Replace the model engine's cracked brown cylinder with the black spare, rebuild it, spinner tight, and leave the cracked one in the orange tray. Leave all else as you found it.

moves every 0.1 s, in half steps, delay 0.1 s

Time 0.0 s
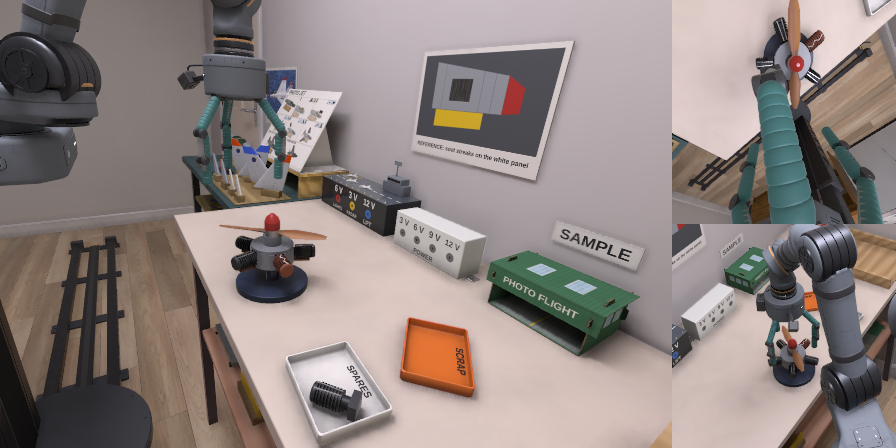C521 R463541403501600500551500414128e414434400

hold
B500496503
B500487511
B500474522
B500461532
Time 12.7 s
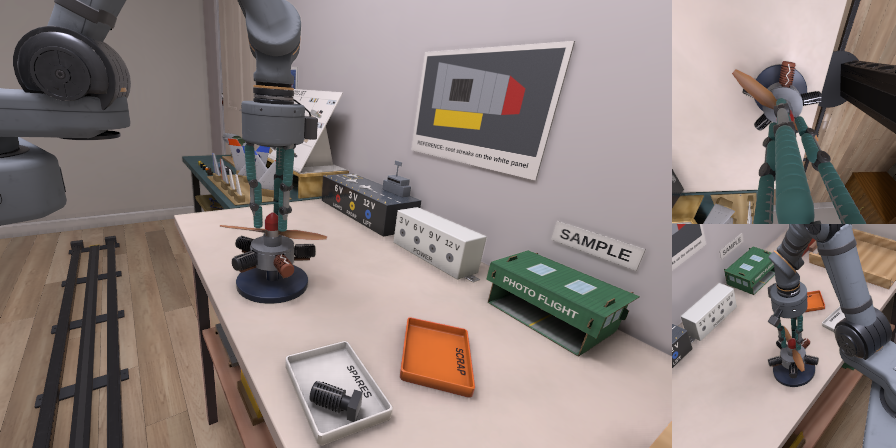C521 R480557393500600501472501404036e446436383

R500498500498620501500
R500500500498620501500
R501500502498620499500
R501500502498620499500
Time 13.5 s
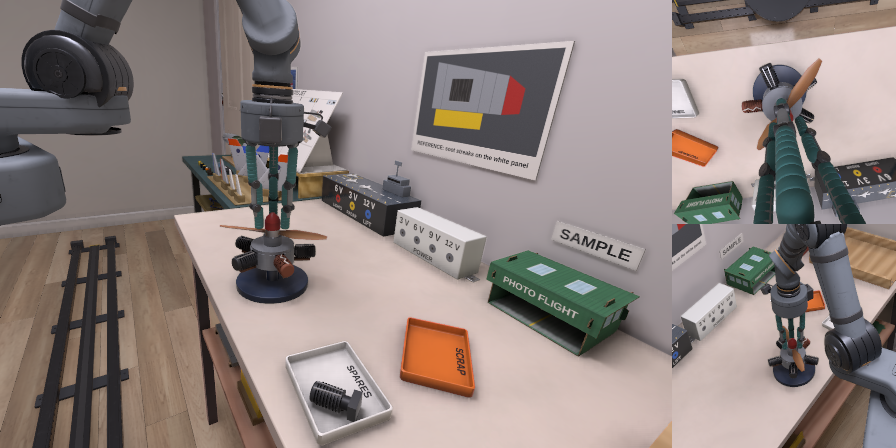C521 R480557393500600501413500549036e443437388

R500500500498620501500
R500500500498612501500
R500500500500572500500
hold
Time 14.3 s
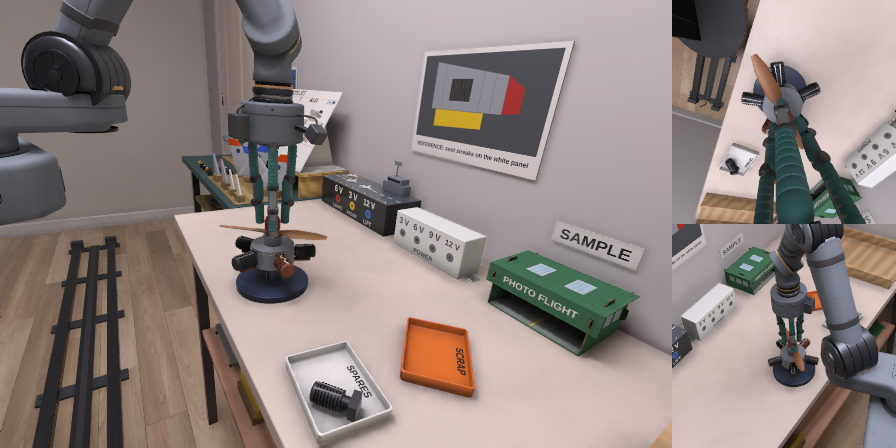C521 R480557393500600500479500598036e441438391

R500500500500400500500
R500500500502386499500e508492485
R500500500502380499500
R500500500502380499500
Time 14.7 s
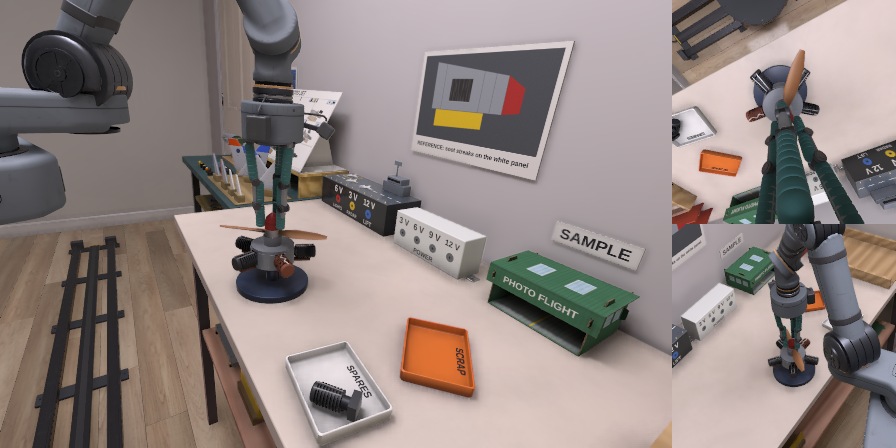C521 R480557393500600500417500556027e443437389

R500500500502380499500
R500500500502380499500
R500500500502380499500
R500500500502380501500
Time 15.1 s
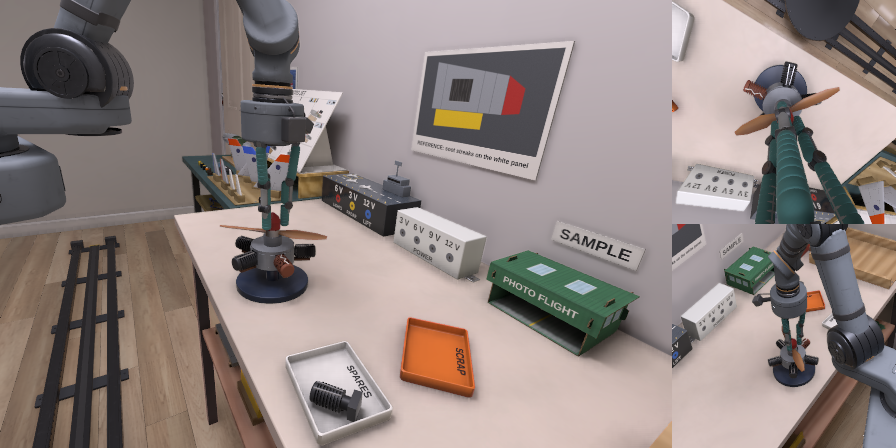C521 R480557393500600500404500470026e444436387

R500500500502380501500
R500500500502380501500
R500500500501380502500
R500500500501380502500
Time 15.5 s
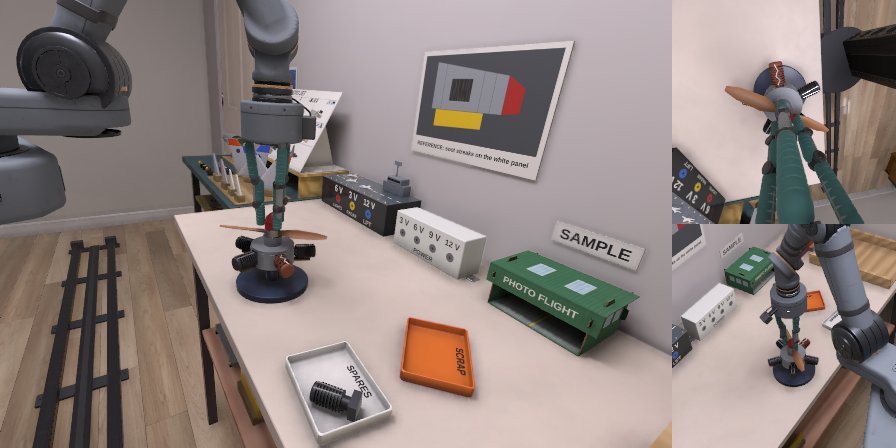C521 R480557393501600500463500407026e445436385

R500500500501380502500
R500500500501380502500
R500500500501380502500
R500500500501380502500
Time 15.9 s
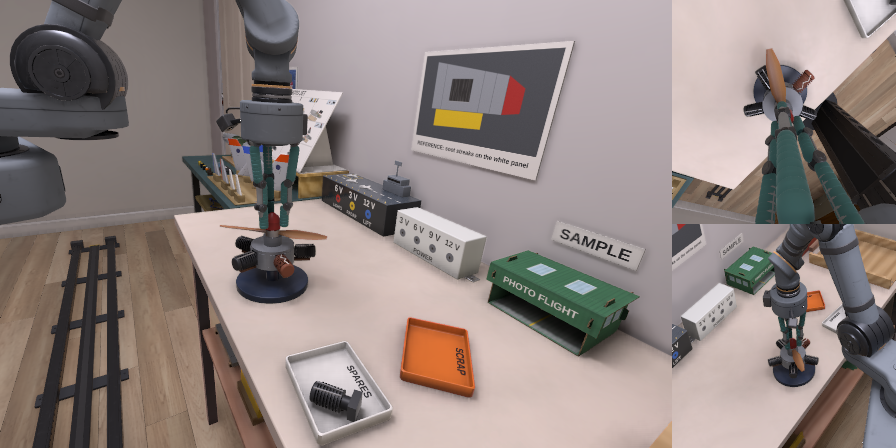C521 R480557393501600500550500413026e445436382

R500500500501380502500
R500500500501380502500
R500500500499378502500
R500500500499378502500
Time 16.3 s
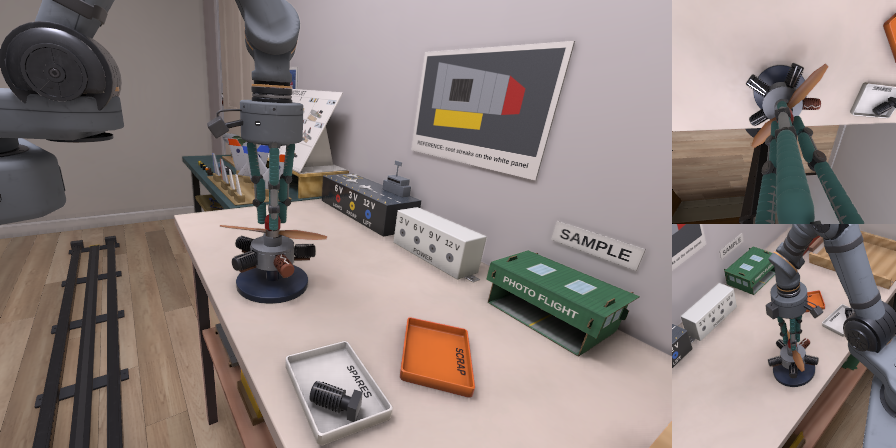C521 R480556393501600500599499485026e446436379

R499500498499380502500
R499500498499380502500
R499500498498380501500
R499500498498380501500
